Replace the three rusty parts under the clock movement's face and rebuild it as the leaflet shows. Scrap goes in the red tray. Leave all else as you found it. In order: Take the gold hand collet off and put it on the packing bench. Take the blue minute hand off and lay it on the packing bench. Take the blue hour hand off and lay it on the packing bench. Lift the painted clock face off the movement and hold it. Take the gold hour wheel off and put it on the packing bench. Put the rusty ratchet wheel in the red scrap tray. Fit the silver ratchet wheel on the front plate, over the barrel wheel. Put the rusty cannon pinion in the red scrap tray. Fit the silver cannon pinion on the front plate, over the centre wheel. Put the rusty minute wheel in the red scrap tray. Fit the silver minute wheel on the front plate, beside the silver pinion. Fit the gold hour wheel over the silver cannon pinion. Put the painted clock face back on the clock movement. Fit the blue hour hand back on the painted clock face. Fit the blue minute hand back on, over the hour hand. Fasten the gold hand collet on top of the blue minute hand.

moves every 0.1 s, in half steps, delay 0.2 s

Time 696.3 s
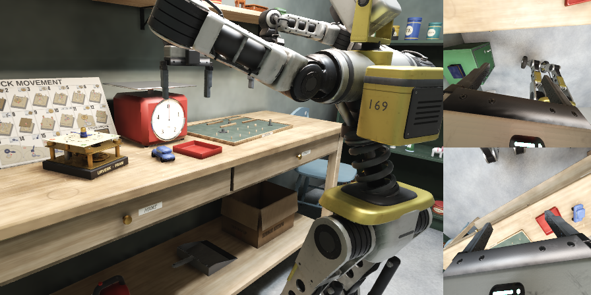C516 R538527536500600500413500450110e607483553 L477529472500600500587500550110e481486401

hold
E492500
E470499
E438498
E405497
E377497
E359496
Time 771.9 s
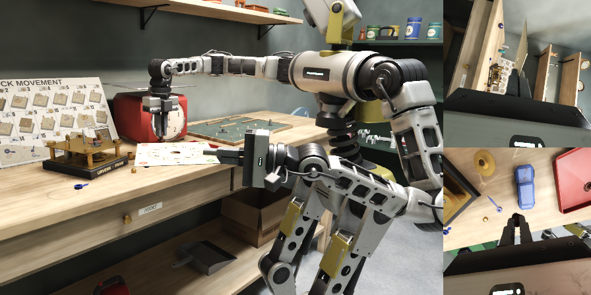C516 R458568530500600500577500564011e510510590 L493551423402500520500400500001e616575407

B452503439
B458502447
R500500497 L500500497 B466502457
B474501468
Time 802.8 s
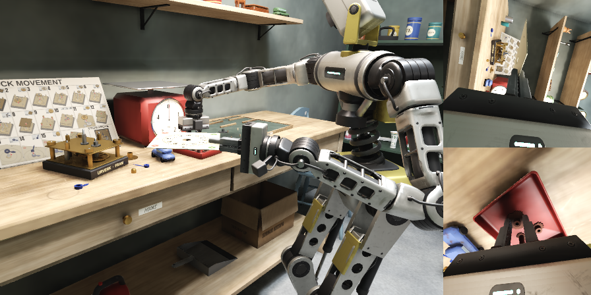C516 R475591559500600500586500551024e532525601 L494551440406500535500400500001e612574406

R500476500
R500452503
R503434509
R508428517
R515424535
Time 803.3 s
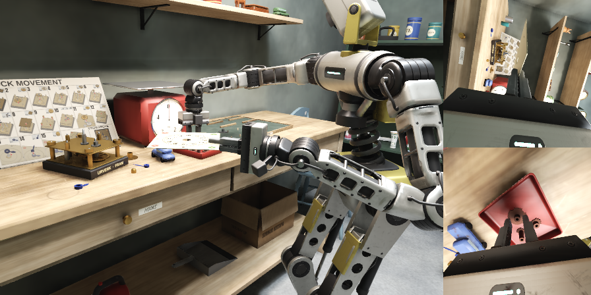C516 R475582559500600500586500551024e532522602 L494551440406500535500400500001e612574406

R522422551500498500500
R528426568
R532436578
R536452588500498500500
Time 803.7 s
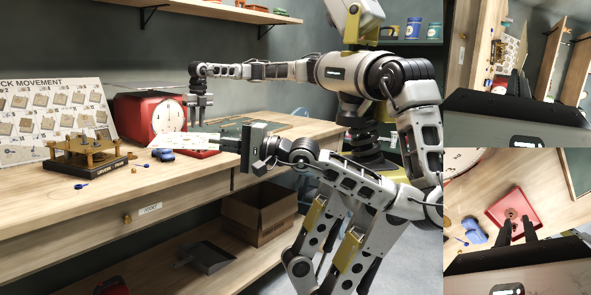C516 R479566570499600500585500552024e539516610 L494551440407500535500400500001e612574406

R540466595500496497500
R542484599
R542500599500498500500
R542514599500496500500
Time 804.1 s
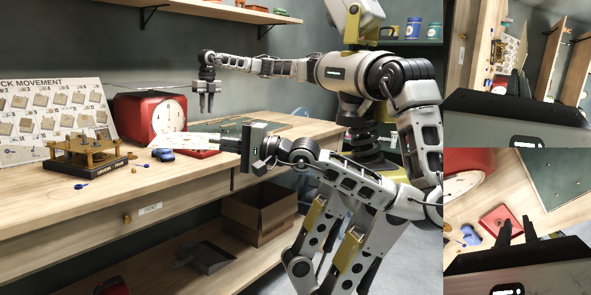C516 R487558590500600500584500554024e552513620 L494551440407500535500400500001e612574406

R542522599
R540530598500498500500
R539536596
R539540594500498500500
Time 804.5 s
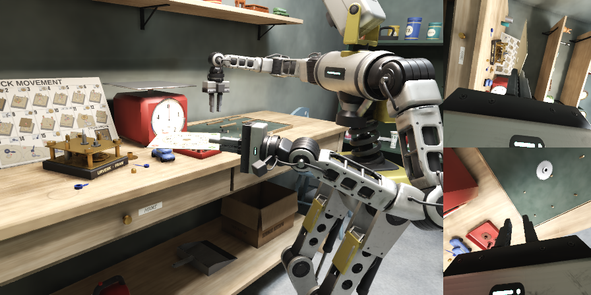C516 R496562611500600500583500556024e567511626 L494551440407500535500400500001e612574406

R539542591
R533548579503498500500
R526554564
R517556540500498500500
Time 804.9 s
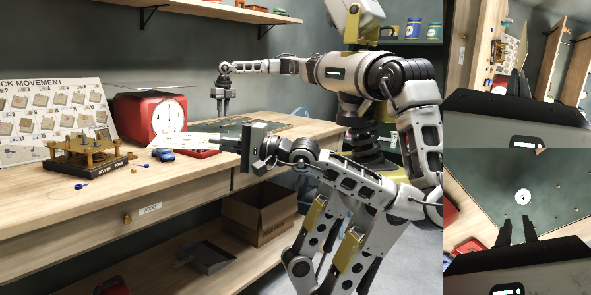C516 R504572630500600500582500557024e576510628 L494551440407500535500400500001e612574406

R508552520
R504532507
R501510501
hold
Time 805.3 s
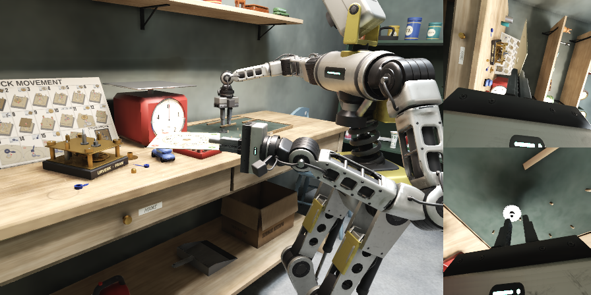C516 R507582636500600500582500557024e576510628 L494551440406500535500400500001e612574406

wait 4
R499500499
hold
hold
hold
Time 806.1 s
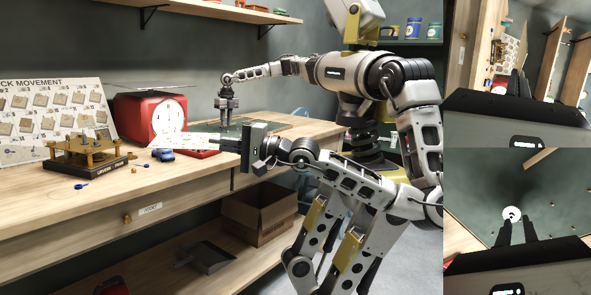C516 R507582636500600500582500557024e576510628 L494551440406500535500400500001e612574406

R489510494
R479522490
R483532494
R493532499
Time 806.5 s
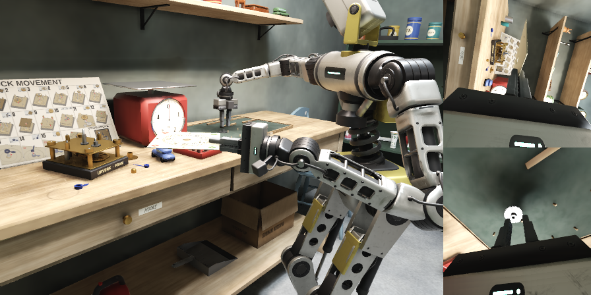C516 R504584635500600500582500557024e573511627 L494551440406500535500400500001e612574406

R500520500
hold
hold
hold
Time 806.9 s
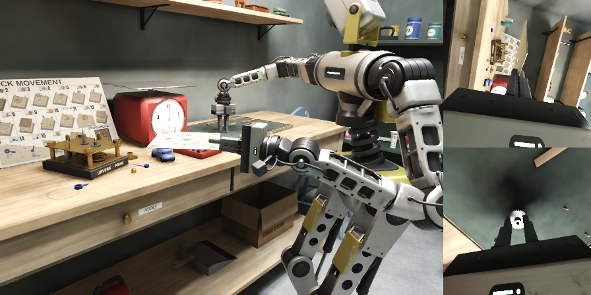C516 R503589635500600500582500557024e572512627 L494551440406500535500400500001e612574406

R500500500500500500476
hold
hold
hold
R500486500
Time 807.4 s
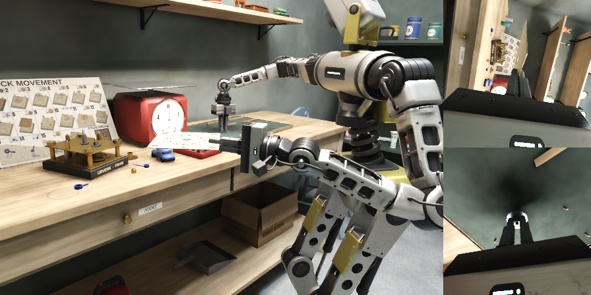C516 R503589635500600500582500557012e572512627 L494551440406500535500400500001e612574406

R499462499
R497442494
R496432490
R490424484
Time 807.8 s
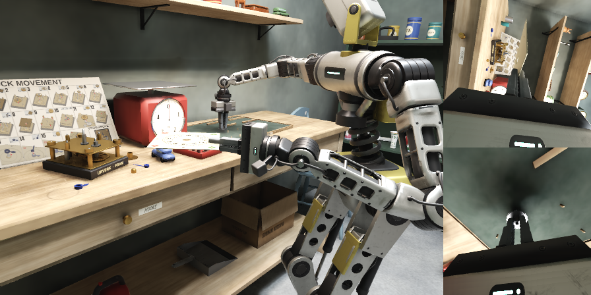C516 R503582634500600500582500557012e573511627 L494551440406500535500400500001e612574406

R486416474
R479412464
R475410457
R469418449
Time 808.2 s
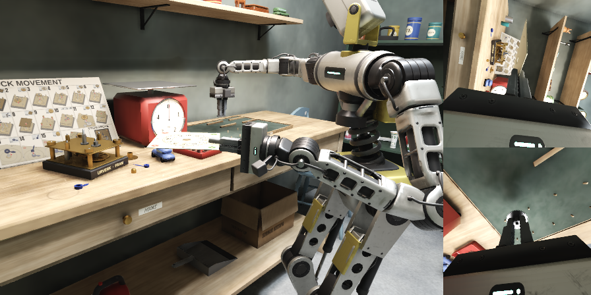C516 R500564629500600500582500557012e572510627 L494551440406500535500400500001e612574406

R465430439
R457456428e445496481 Le499500501
R451490419
R448512413
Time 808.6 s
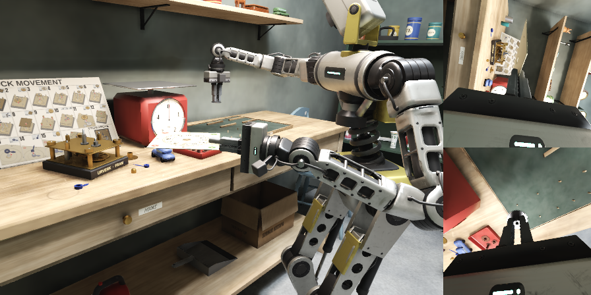C516 R492549616500600500582500557012e562510624 L494551440406500535500400500001e612574406

R448520410
R448512410
R446504410
R446502410
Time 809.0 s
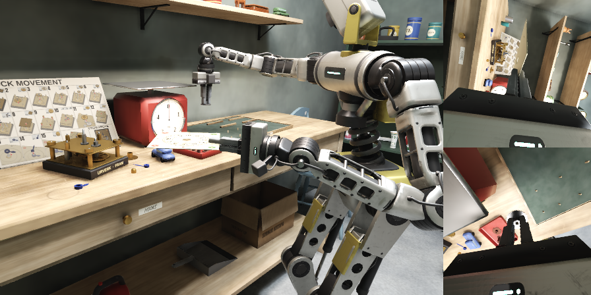C516 R481552597501600500582499557012e548511617 L494551440406500535500400500001e612574406

R447500409
R448498410
R450498415
R455498423
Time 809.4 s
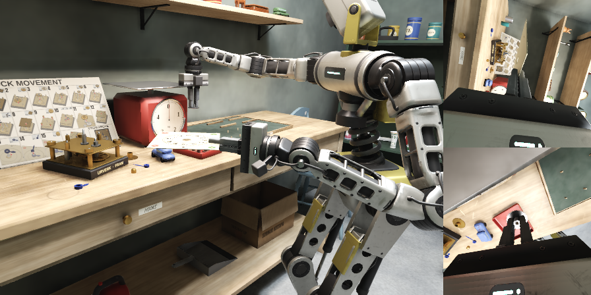C516 R468552575501600500582499557012e534512605 L494551440406500535500400500001e612574406

R464498437
R478498460
R490500484
hold
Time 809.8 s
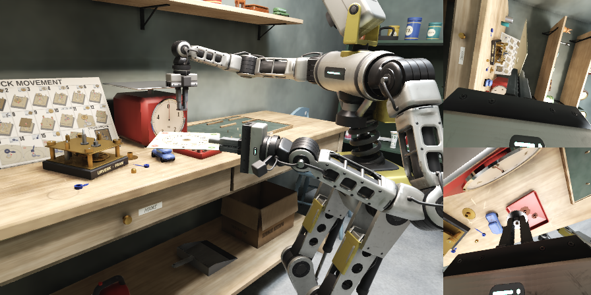C516 R462552564501600500582499557012e525511594 L494551440406500535500400500001e612574406

hold
hold
B500500503
B500500513
B500500526
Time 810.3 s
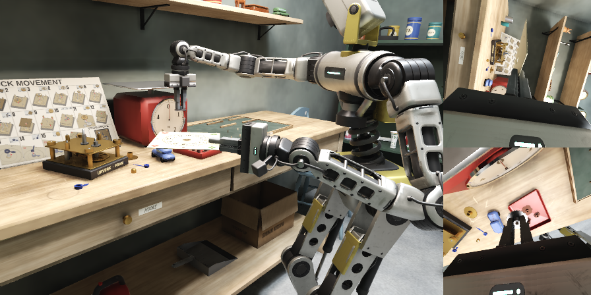C516 R461552563500600500582500557012e525511594 L494551440406500535500400500001e613574406

R500498497 L501500499 B500500540
R499498496 B500500552
L502498499 B500500561
L500498497 B500500568
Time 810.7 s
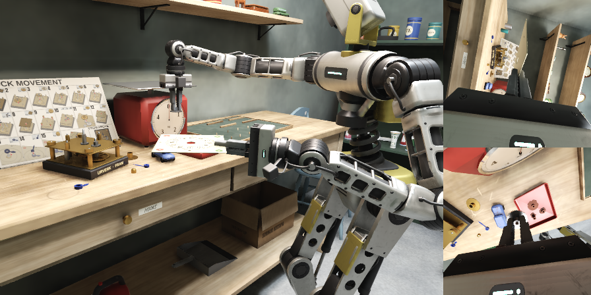C516 R455552546500600500575500566012e515511583 L502551428403500525500400500001e624574407

L502498499 B500500572
R502500499 B500500574
B500500574
B500500570
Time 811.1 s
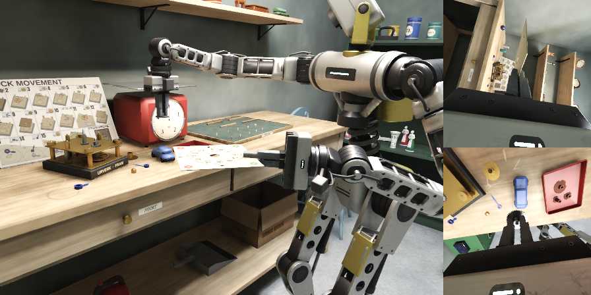C516 R449552512500600500559500581012e500511561 L520551406400500504500400500001e644574412

B500500563
B500500554
B500500544
B500500531
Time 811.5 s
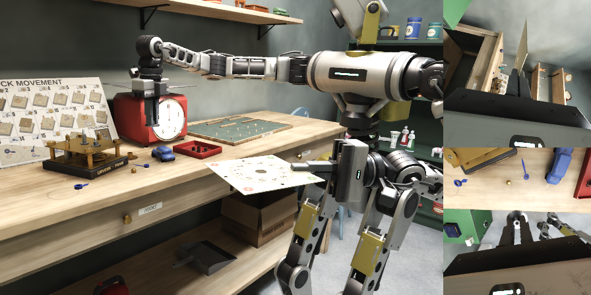C516 R450552484500600500544500590012e490511539 L539551392401500486500400500001e660574420

R498498502 L498498500 B500500517
R499498504 L496496503 B503500503
R499500504 L496496503 B511500489
B524499474
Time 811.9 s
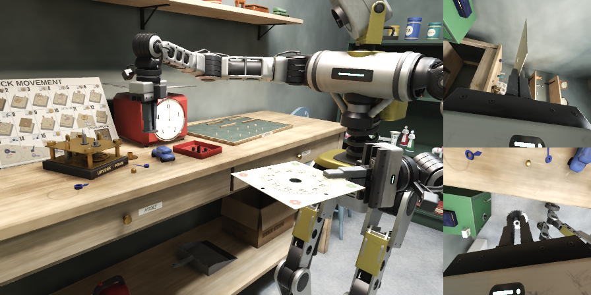C516 R452552471500600500537500593012e488511532 L547551386402500478500400500001e665574423

R496502501 L496500499 B537499461
R496502501 B548498450
L496500501 B556497442
B561496436
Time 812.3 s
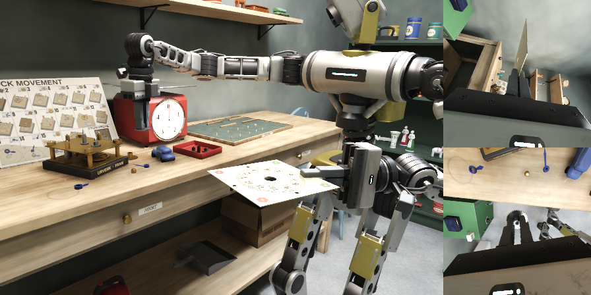C516 R438552480500600500547500588012e481511536 L524551385401500489500400500001e644574408

R499502503 B563496433
B562496434
B558497438
B552497444
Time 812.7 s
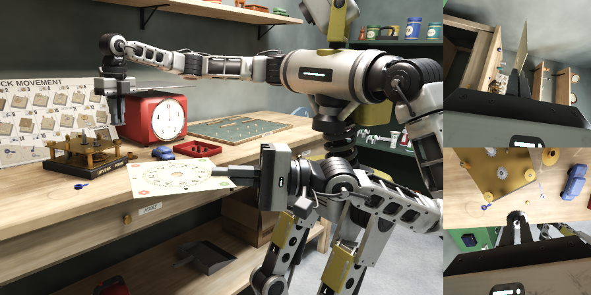C516 R418552495500600500561500579012e469511545 L486551387400500506500400500001e604574387

B543498454
B531499466
R502498499 L504496499 B518499480
R503496498
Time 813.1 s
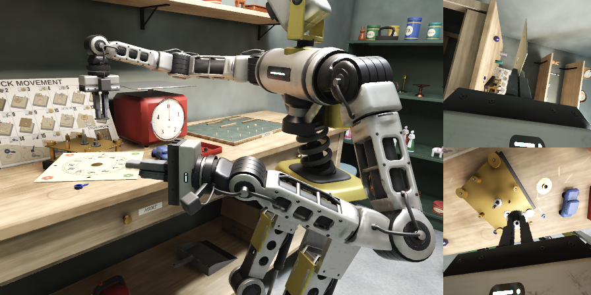C516 R403552512501600500573500568012e461511552 L452552395402501522500400500001e572574377

R503496498501500502500 L504496499
hold
L502498499
hold
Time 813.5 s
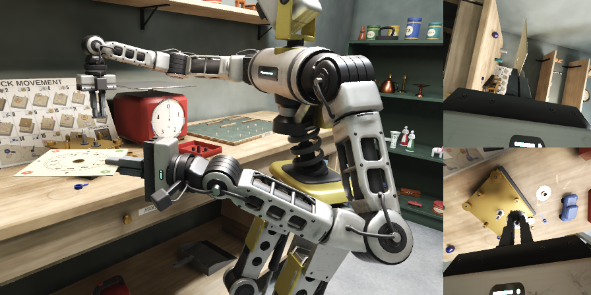C516 R401552515500600500574500567012e461511553 L449551396403500524500400500001e570574377

hold
R500500500
hold
hold
hold
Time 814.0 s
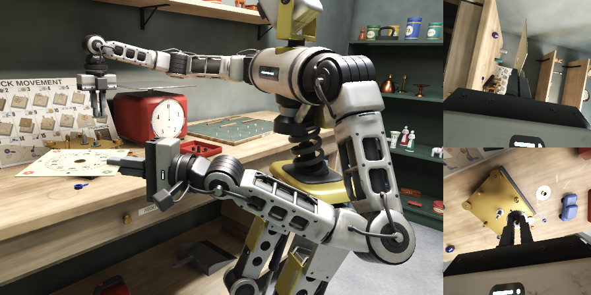C516 R401552515500600500574500567012e461511553 L449551396403500524500400500001e570574376

R501502479
R502504460
R502512466
R502518486
R500520497
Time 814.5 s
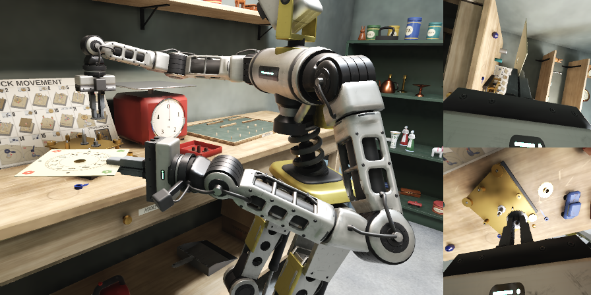C516 R401553509500600500574500567012e459512549 L449551396403500524500400500001e570574376

R500516500
hold
hold
hold
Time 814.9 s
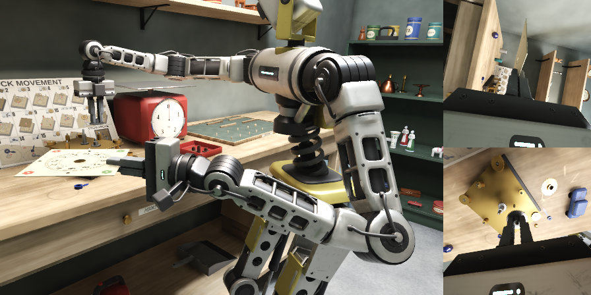C516 R401556508500600500574500567012e459513550 L449551396403500524500400500001e570574376

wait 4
R501500502
hold
hold
hold
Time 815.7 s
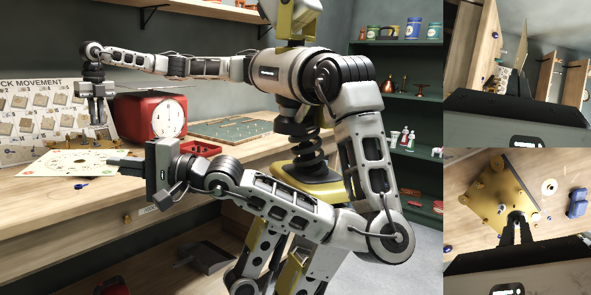C516 R401556509500600500574500567012e460513550 L449551396403500524500400500001e570574376

R489508506
R479516511
R485532509 L500500500
R494542505
R500542503
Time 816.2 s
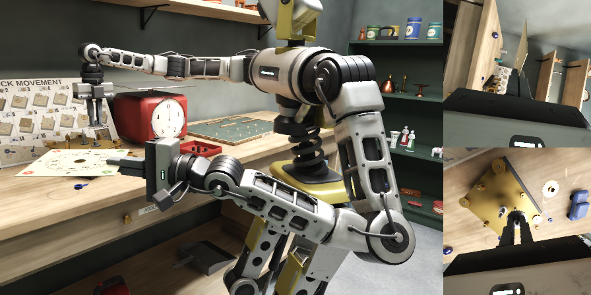C516 R399559510500600500575500567012e459514548 L449551396403500524500400500001e570574376

R500536500
R500528500
R502524499
R500520500
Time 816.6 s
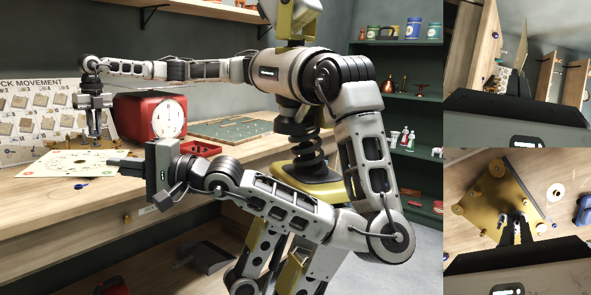C516 R398568510500600500574500567012e459518549 L449552396403500524500400500001e570574376

R501520502
R501512502
hold
hold
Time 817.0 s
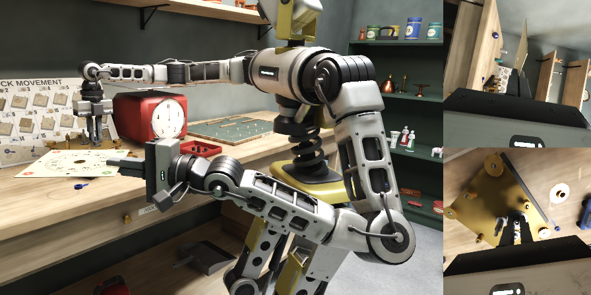C516 R398572510500600500574500567012e460519549 L449552396403500524500400500001e570574376

R501500502500500500512
hold
R500500500
hold
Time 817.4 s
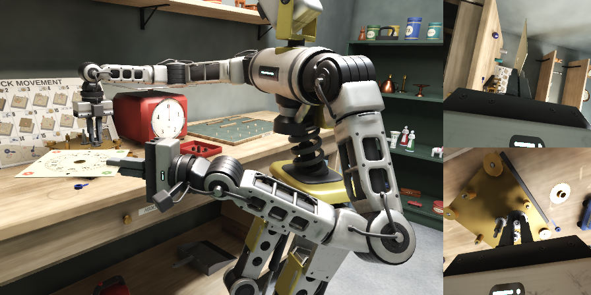C516 R399572510500600500574500567024e460519549 L449552396403500524500400500001e570574376

R499486498
R500464500
R500446500
R500442500
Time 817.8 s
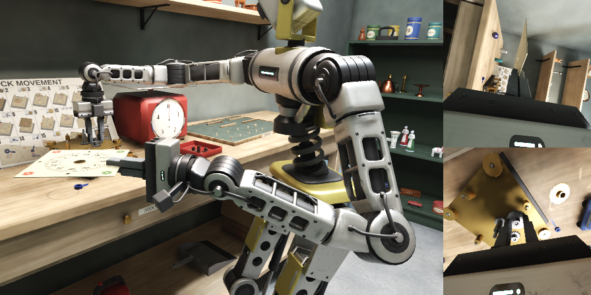C516 R398570510500600500574500567024e460518549 L449552396403500524500400500001e570574376

R504440502500492500500
R509436508500480500500
R514448515500466500500
R519478521499450498500
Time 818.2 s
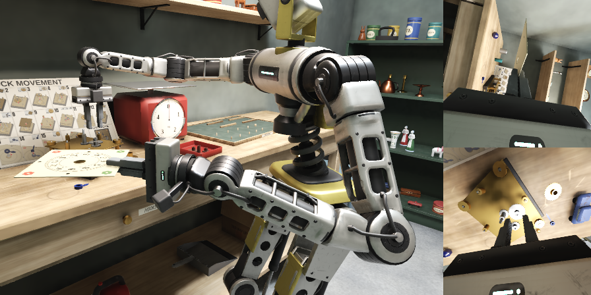C516 R399557511500600500571500570024e459513549 L449552396403500524500400500001e570574376

R521506524499442498500
R521518524500440500500
R523520523500440500500
R523522523500440500500
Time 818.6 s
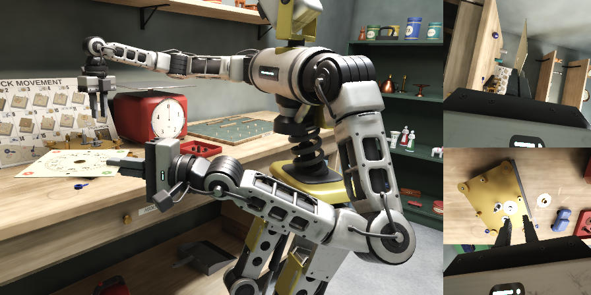C516 R403554515500600500541500591024e462512556 L449552396403500524500400500001e570574376

R522522526500440500500
R522522526500440500500
R523522523500442500500
R523520523500442500500
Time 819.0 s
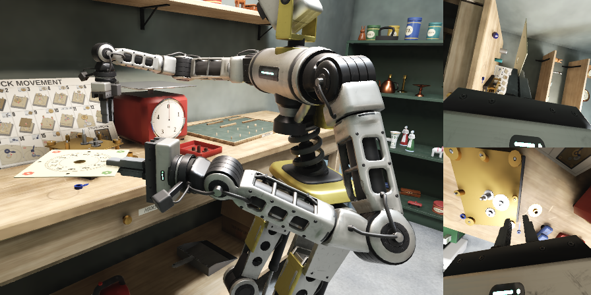C516 R408558520500600500497500600024e467515563 L449552396403500524500400500001e570574376

R523522523500440500500
R521522524500440500500
R521520524500440500500
R523520523500440500500
